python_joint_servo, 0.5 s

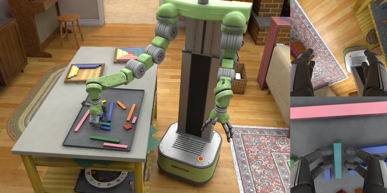R joints 17 43 24 35 135 127 -72, 646 -373 811, 0 0 -100, -98 -18 0, 24, tips 18 -20 131, 18 20 131, -18 20 130, -18 -20 130. L joints 8 -25 92 45 58 -146 129, 473 256 833, 0 1 -100, -19 -98 -1, 126, tips 18 74 147, 18 -74 147, -18 -74 147, -18 74 147. Torso joints 605. Base. Camera 1644 415 1848, -74 -36 -57, -43 90 -2
right.servo_j([0.301, 0.754, 0.421, 0.603, 2.352, 2.217, -1.265])
right.gripper.move(0.024)
right.move_thumb(0.018, -0.020, 0.131)
right.move_index(0.018, 0.020, 0.131)
right.move_middle(-0.018, 0.020, 0.130)
right.move_ring(-0.018, -0.020, 0.130)
left.servo_j([0.147, -0.440, 1.606, 0.788, 1.012, -2.541, 2.245])
left.gripper.move(0.126)
left.move_thumb(0.018, 0.074, 0.147)
left.move_index(0.018, -0.074, 0.147)
left.move_middle(-0.018, -0.074, 0.147)
left.move_ring(-0.018, 0.074, 0.147)
torso.move(0.605)
base.move(0.000, 0.000, 0.000)

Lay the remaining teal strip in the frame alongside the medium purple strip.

right.servo_j([0.301, 0.754, 0.420, 0.603, 2.354, 2.215, -1.263])
right.gripper.move(0.010)
right.move_thumb(0.018, -0.014, 0.131)
right.move_index(0.018, 0.011, 0.131)
right.move_middle(-0.018, 0.011, 0.130)
right.move_ring(-0.018, -0.011, 0.131)
left.servo_j([0.147, -0.439, 1.605, 0.786, 1.012, -2.541, 2.245])
